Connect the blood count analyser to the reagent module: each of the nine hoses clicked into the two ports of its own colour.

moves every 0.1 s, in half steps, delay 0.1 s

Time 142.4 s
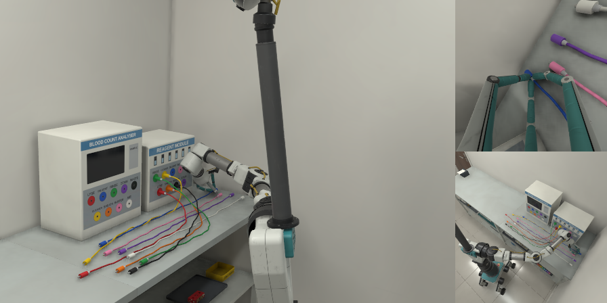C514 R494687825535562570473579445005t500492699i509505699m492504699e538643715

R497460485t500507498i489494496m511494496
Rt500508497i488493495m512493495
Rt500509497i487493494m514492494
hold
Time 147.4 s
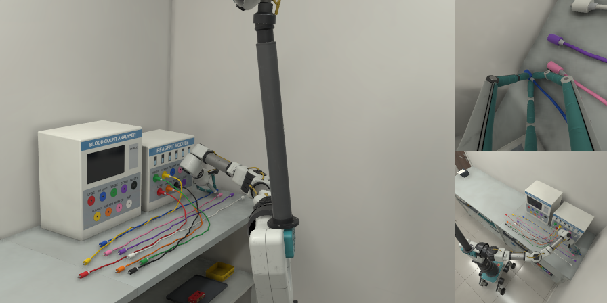C514 R495689825537562570471579446007t500490699i509504699m491504699e537644714

Rm507496498
R502494496t500506498m508496497
hold
R503494498
hold
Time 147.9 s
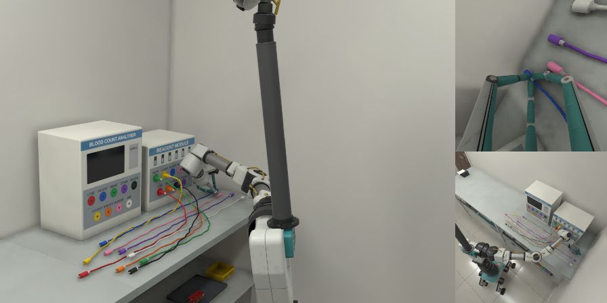C514 R495689825537562570471579446006t500491698i508504699m491504699e537644714

hold
R502494496
hold
hold
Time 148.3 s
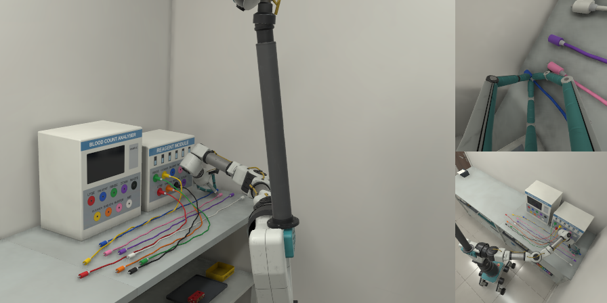C514 R495689825537562569471579446006t500491698i508504699m491504699e537644714

hold
R501494497
R502492496i492496497
R501488494
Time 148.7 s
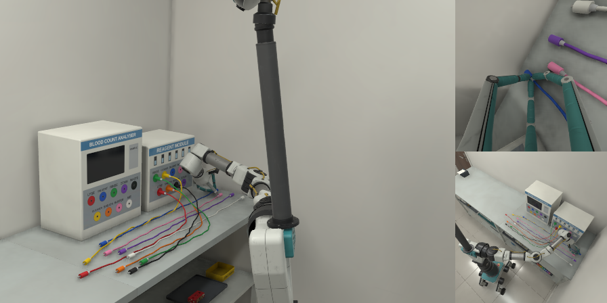C514 R495689825537562570471579446005t500492698i508504699m491504699e537644714

R500484493i493496498
R499480491
R498476489t500504499m507497498
R498472487
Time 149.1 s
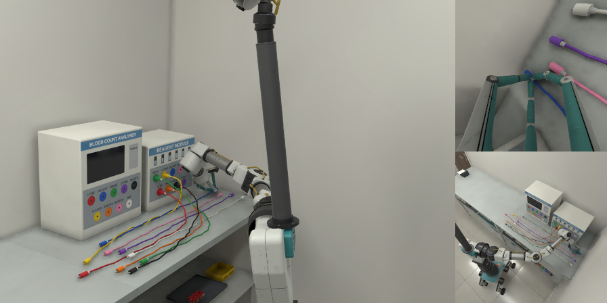C514 R494687824537562569471579446005t500492698i508504699m491504699e537643714

R498468487
R497468485
R496470486
R497476488
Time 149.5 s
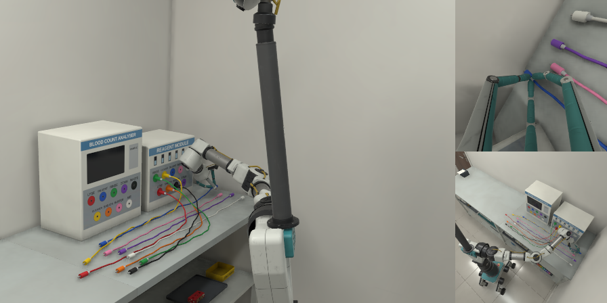C514 R493682822537562570471579446005t500492698i508504699m491504699e538642715

hold
R500490493
hold
hold
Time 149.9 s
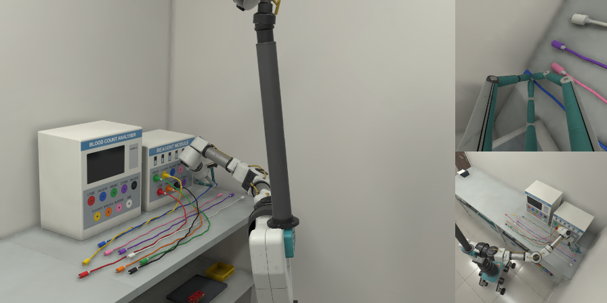C514 R493680822537562569471579446005t500492698i508504699m491504699e538642714

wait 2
R504490488502494499500
R503482476503484501500
R504470459501470502500
R502460446501458502500
